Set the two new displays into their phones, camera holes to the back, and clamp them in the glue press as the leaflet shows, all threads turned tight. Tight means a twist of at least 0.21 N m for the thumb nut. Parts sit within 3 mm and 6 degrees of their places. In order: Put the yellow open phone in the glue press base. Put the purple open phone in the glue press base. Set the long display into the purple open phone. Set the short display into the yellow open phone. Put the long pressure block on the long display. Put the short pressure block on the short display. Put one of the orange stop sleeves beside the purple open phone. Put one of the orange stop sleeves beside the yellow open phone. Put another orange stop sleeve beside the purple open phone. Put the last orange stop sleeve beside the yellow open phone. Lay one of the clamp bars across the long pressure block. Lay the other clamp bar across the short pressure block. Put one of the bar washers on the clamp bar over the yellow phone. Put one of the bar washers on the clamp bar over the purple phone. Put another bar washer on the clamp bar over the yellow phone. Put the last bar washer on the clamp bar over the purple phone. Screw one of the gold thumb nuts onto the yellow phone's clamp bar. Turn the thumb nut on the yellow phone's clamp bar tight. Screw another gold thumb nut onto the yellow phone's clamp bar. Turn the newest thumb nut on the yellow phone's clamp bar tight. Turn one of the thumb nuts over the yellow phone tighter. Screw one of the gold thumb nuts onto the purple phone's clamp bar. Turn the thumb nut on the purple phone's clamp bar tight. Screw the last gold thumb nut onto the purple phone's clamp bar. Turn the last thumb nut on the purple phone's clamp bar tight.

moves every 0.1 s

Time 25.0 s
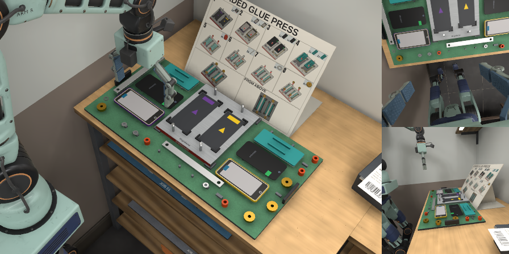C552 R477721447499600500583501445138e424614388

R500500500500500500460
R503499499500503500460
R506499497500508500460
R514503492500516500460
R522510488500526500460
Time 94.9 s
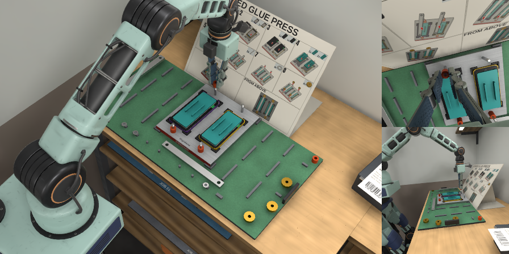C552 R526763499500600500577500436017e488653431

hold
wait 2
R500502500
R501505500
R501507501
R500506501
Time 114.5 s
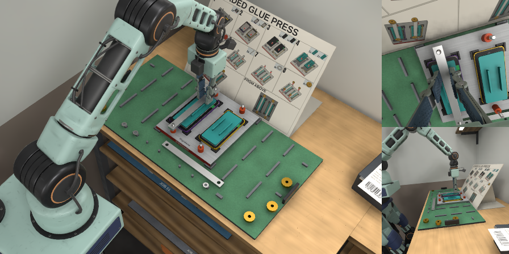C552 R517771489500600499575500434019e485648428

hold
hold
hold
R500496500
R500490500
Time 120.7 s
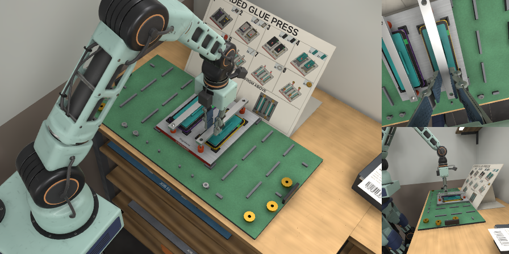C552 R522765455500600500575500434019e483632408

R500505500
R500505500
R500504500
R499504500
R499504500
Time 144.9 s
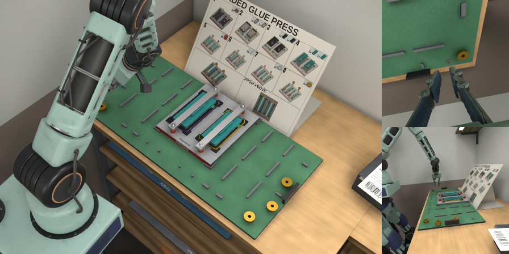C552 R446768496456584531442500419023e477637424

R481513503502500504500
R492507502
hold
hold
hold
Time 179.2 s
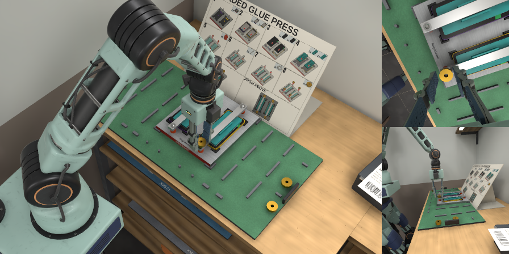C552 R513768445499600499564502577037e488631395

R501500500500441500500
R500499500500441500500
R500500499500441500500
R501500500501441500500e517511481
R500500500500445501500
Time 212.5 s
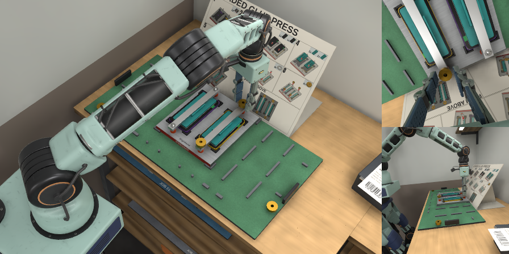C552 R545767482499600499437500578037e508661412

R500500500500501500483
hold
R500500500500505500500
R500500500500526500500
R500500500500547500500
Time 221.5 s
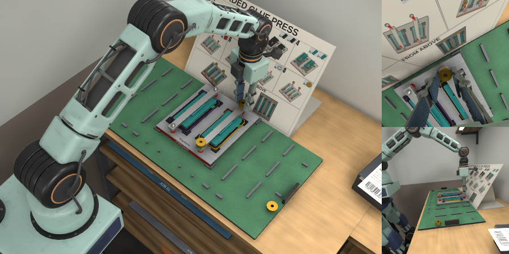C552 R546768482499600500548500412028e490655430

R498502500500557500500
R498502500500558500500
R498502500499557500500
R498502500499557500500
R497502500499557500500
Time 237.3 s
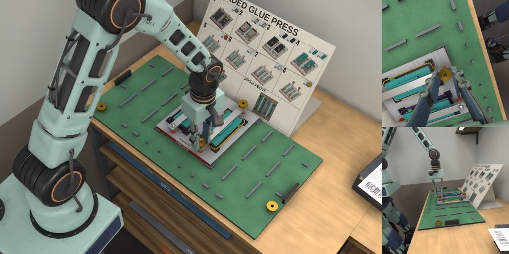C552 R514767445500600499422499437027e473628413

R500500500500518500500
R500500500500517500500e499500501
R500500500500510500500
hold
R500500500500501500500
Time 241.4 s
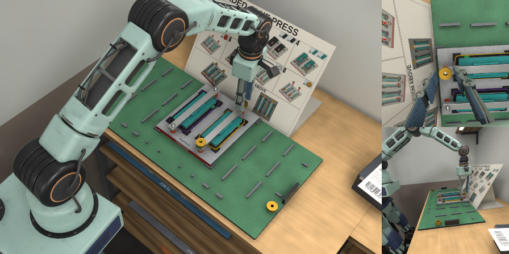C552 R546766482500600499452499412039e491654430

hold
R500501500
hold
hold
R500500500500500500461
hold
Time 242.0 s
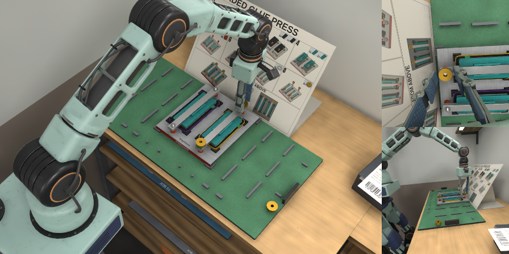C552 R546767482499600500452500412037e491654430

hold
hold
hold
hold
R500499500500502500500
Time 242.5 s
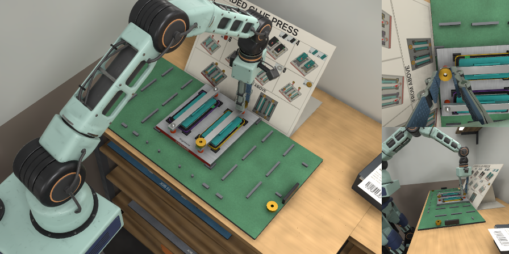C552 R546767482499600500451500413027e491654430

R500499500500507500500
R500500500500507500500
R500500500500504500500
hold
hold
R500500500500502500512
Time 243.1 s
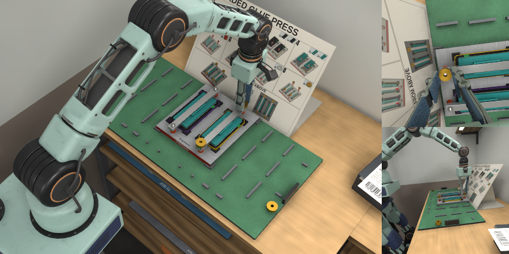C552 R546767482499600500446500416027e491654430

hold
hold
hold
R500494500
R500485500e499493495
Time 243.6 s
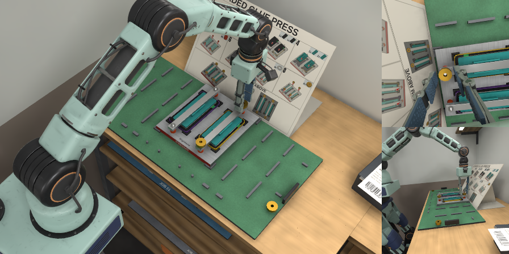C552 R546767482499600500445500417039e491653430

R497481500500497500500e497490493
R491485500500492500500e495489494
R481492501500482500500
R469497501499471500500
R459499502499461499500
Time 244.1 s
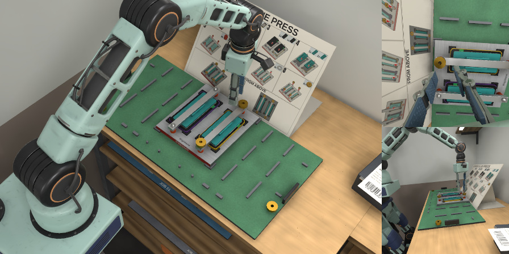C552 R538760482500600500469500405039e487646427

R450500503500453500500
R447500502500449500500
R446500502500448500500
R446500503499449501500
R445500503499449501500
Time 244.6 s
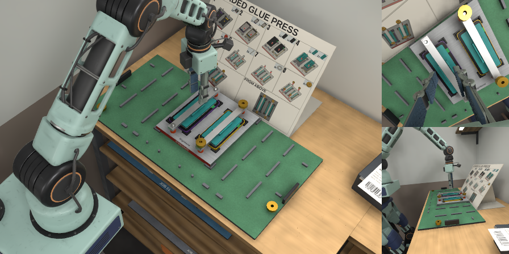C552 R509760483501600500559500419039e478636422

R446500502500449500500e493490492
R446500502500449500500
R446500502499449501500
R446500503499449501500
R445500503499449501500
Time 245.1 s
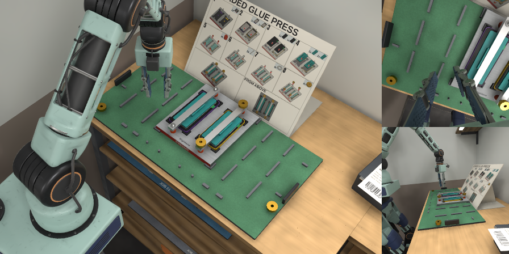C552 R479761484501600500600499504039e474632419

R446500502499449501500
R445502502500449501500
R445505502500449501500
R449511502500452500500
R454520502500457500500e501516521
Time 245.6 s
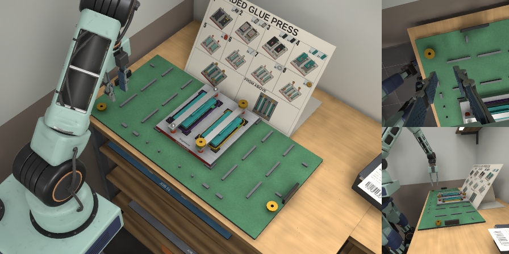C552 R450763485501600499554500584039e470633424

R463523501500466501500e502518522
R477518501500478501500e500514516
R488510501500488501500
R495504500
hold
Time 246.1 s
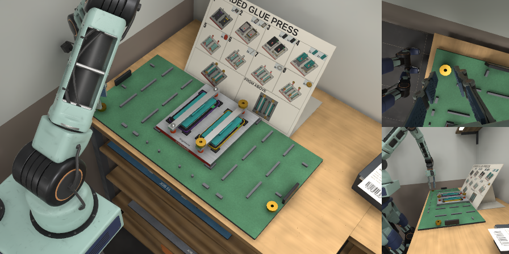C552 R439771486500600499518501598039e470640432

hold
hold
R500505500
R500511500
R500514500
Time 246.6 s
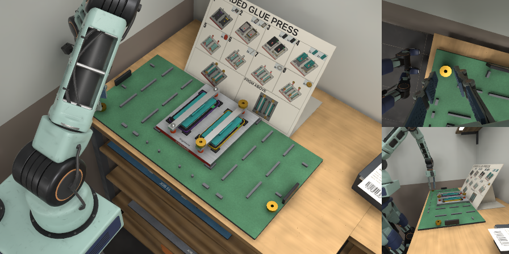C552 R439773486500600499519501598039e470641433

R500514500
R500511500
R500507500
R500503500
hold
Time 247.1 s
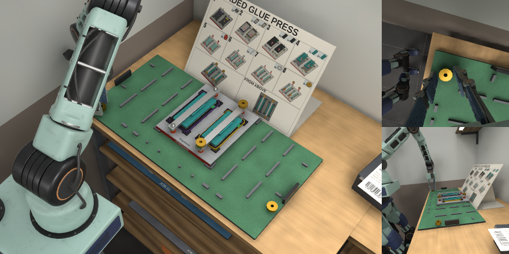C552 R439778486500600499519501598039e470643436

hold
hold
R500500500500500499481
hold
R500500500500500500500
hold
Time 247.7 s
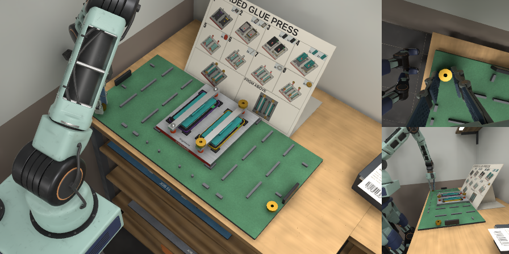C552 R439778486500600499519501598028e470643436

hold
R500500500500500500492
R500494500
R500482500
R503471499500498500500
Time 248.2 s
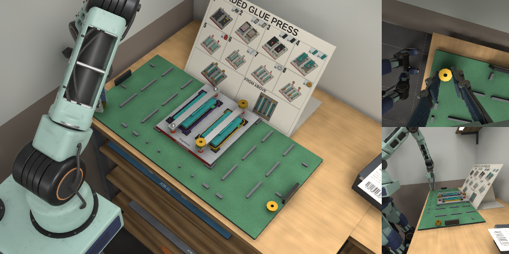C552 R439775486500600499519501598027e470641434

R508466496500494500500
R518472492500488500500
R529486488499481500500
R539497484499474500500
R547500481499469500500
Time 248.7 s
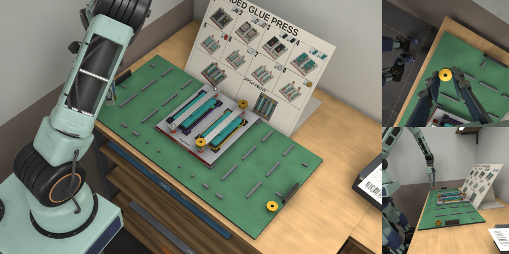C552 R451764480500600499490501600027e477635421

R551500479500466500500e535504470
R551500478500465500500e535506468
R551501478500465500500e532507467
R551500478500465499500e529509466
R548501479500467499500e525510468
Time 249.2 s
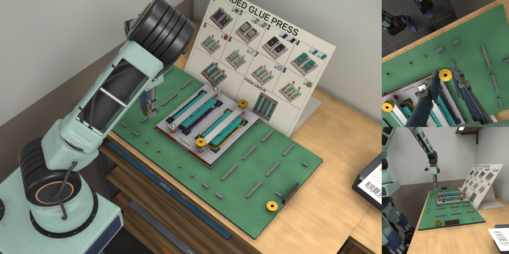C552 R478764468500600499431500573027e496638403

R542501482500471499500e521510472
R533501486499477499500
R522501490499485499500
R512501495500492500500
R504500498500497500500
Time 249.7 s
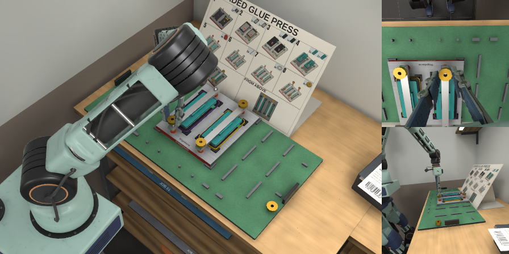C552 R493764462500600499410500543027e503643392

hold
hold
hold
R500502500
R499504501
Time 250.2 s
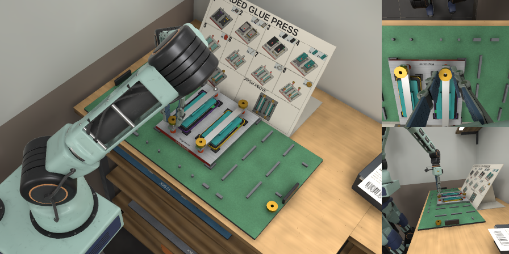C552 R494765462500600499409501542027e503643392

R499505501
R500505501
R500504500
R500502500
hold
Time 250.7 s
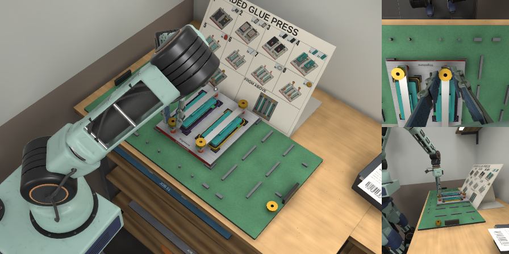C552 R494767462500600498410501543027e504644393

hold
R500501500500524500500
R499502500500548500500
R499502500500556500500
R499502500500557500500
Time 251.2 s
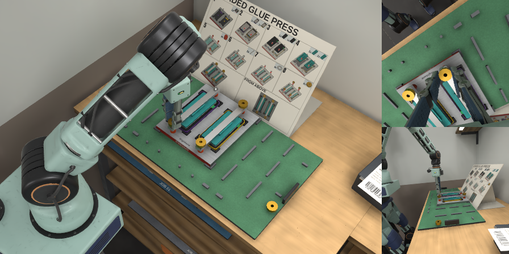C552 R494767462500600499456501590027e499639396

R499502500500558500500
R499502500500558500500
R499502500500557500500
R499502500500557500500e483492512
R498502499500557500500
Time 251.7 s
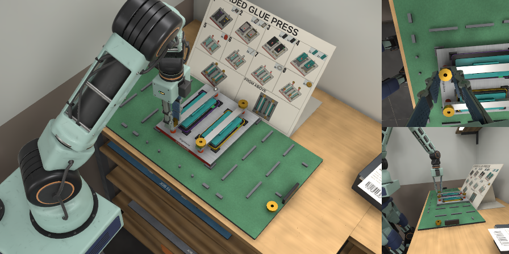C552 R494766462500600499559501581027e488633403

R498503499500557500500
R498503499499558500500
R498503499499558500500
R498503499499557500500
R498503499500557500500
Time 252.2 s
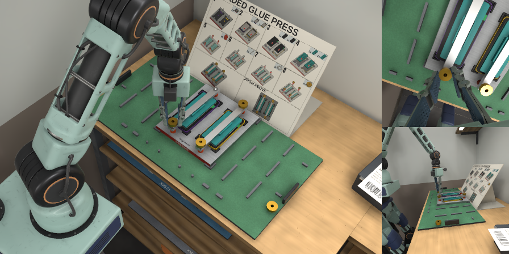C552 R494766462500600499600500496027e479629409

R498503499500558500500e487498510
R498503499499557500500
R498503499499557500500
R498503499500558500500
R497503498500558500500
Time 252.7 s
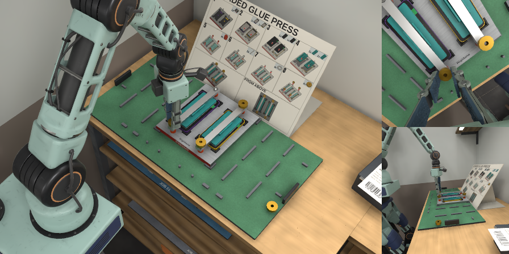C552 R494766462500600499542499409027e471627414

R497504498500557500500
R497504498500557500500
R497504498499557500500
R497504498499557500500
R497504498500558500500e489502510
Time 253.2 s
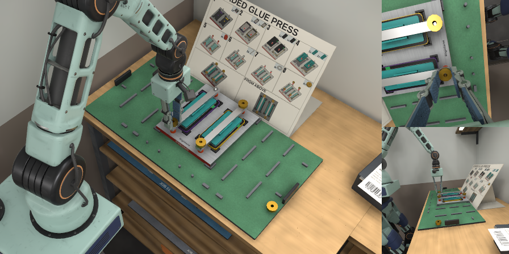C552 R494766462501600499431500427027e462627420

R497504498500558500500e489503510
R497504498499557501500e487504511
R497504498499557500500e486504512
R497504498499558500500e485504512
R497504498500558500500
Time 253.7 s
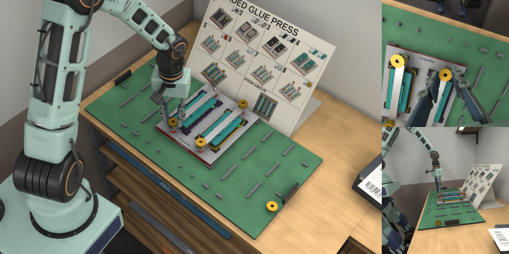C552 R494766462500600499404500527027e455628425

R497504497499553500500e480507516
R497504498499533500500e484506514
R497504498499512500500e493504507
R497504498499502501500e499503503
hold
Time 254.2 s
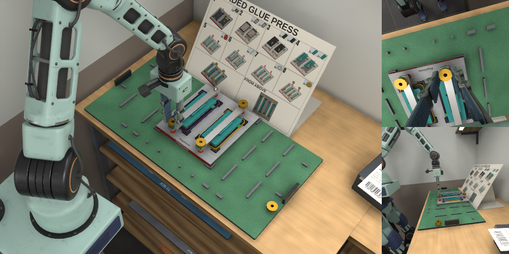C552 R494766463501600500423501564027e449630428

hold
R500500500500500500500
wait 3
R499502499499474501510
R497504498499449501500
R498504498499440501500
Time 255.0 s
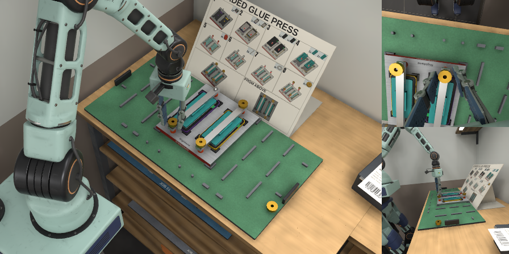C552 R493767462500600499402500520037e452629427

R500500500500441501500
R500499500500441501500
R500500500500441501500
R500500500500440501500
R500500501500441501500
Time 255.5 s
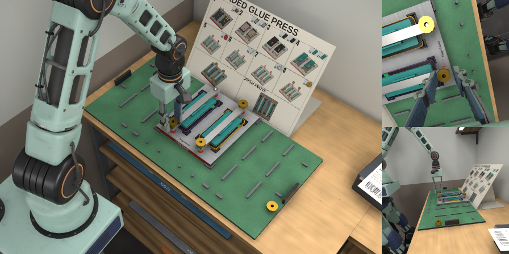C552 R494767462500600499440499420037e460628422

R500500500500442501500
R500500500500441501500
R500500500500440501500e518500488
R500499500500441501500
R501499500500442501500
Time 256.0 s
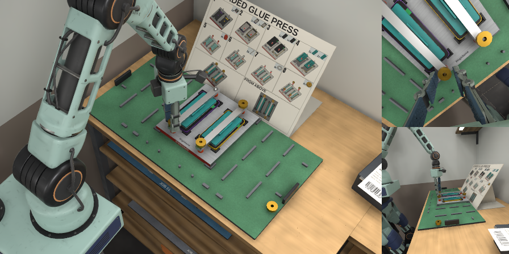C552 R493767462500600499546499411037e469628416

R500500501500442501500
R500501501500441500500
R500500500500442500500
R500500500500441501500
R500500500500441501500
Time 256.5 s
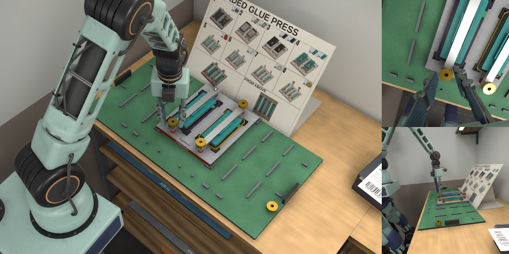C552 R493767462500600499600500503037e477629411

R501500500500440501500e520505487
R500500500500442500500
R501500500500442500500
R500500500500441500500
R500500500500441500500
